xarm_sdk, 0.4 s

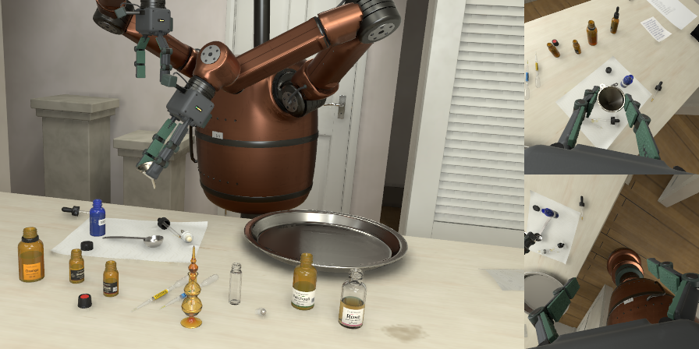R 424 76 324, 0 0 -100, 0 -100 0, 138. L 558 366 165, 56 -6 -83, -10 -99 0, 54. Camera 1019 1365 415, -59 -77 -23, -80 59 6
right.set_servo_cartesian([424.3, 76.1, 323.9, -179.8, 0.2, 0.0])
right.set_gripper_position(850)
left.set_servo_cartesian([558.4, 366.4, 165.0, 179.8, -34.0, -5.7])
left.set_gripper_position(334)

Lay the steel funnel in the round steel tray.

right.set_servo_cartesian([424.5, 76.4, 323.8, -179.8, 0.1, 0.0])
left.set_servo_cartesian([504.3, 402.2, 157.7, 179.9, -24.3, -9.1])
left.set_gripper_position(280)
